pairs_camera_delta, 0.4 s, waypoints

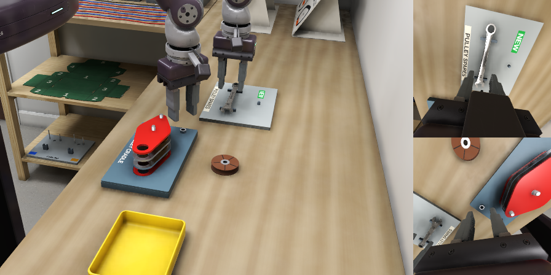R -52 -57 952, -4 83 56, -79 31 -52, 36. L 61 -132 1091, -5 85 52, 98 15 -16, 38. Base. Camera 517, 4 -85 -52

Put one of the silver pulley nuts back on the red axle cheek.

R: position x=-1 y=+9 z=+4 rotation rx=-1.2 ry=-25.9 rz=-16.0 | L: position x=+0 y=+0 z=+0 | base forward=+0 left=+0 turn_left=+0.0
